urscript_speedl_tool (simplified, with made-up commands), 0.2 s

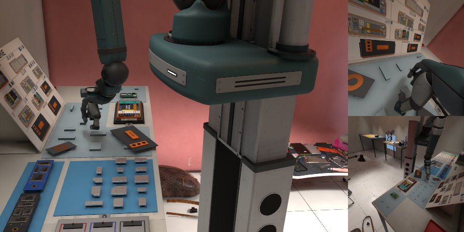R -260 492 1093, -14 99 -9, -54 1 84, 30, tips 16 16 107, 16 78 107, 6 43 74. Base. Camera 527, 1 38 93, 100 -3 0

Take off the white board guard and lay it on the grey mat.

speedl(in_tool([-0.216, 0.108, -0.037, -0.06, 0.02, 0.56]), a=5)
rq_move(176)
set_thumb([0.000, 0.000, 0.000])
set_index([0.000, 0.000, 0.000])
set_middle([0.000, 0.000, 0.000])
set_base([0.000, 0.000, 0.00])
